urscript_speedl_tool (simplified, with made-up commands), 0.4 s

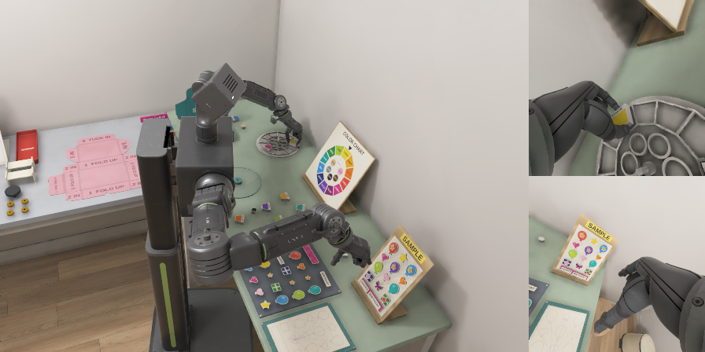R 280 961 818, 0 100 0, 100 0 8, 60, tips 13 -11 103, 13 88 104, 5 36 62, -9 33 56, -18 33 50. L 191 1236 1758, -1 100 -1, -97 -1 25, 17, tips 13 -18 104, 13 -58 105, 5 -37 52, -8 -35 47, -18 -35 43. Base. Camera 1265, 3 64 77, 100 -5 0

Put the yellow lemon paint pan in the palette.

right: speedl(in_tool([0.000, 0.000, 0.000, 0.00, 0.00, 0.00]), a=5)
right: rq_move(66)
right: set_thumb([0.000, 0.000, 0.000])
right: set_index([0.000, 0.000, 0.000])
right: set_middle([0.000, 0.000, 0.000])
right: set_ring([0.000, 0.000, 0.000])
right: set_little([0.000, 0.000, 0.000])
left: speedl(in_tool([0.000, 0.000, 0.000, 0.00, 0.00, 0.00]), a=5)
left: rq_move(251)
left: set_thumb([0.002, -0.003, -0.002])
left: set_index([0.000, 0.000, 0.000])
left: set_middle([0.000, 0.000, 0.000])
left: set_ring([0.000, -0.004, -0.004])
left: set_little([0.000, 0.000, 0.000])
set_base([0.000, 0.000, 0.000])
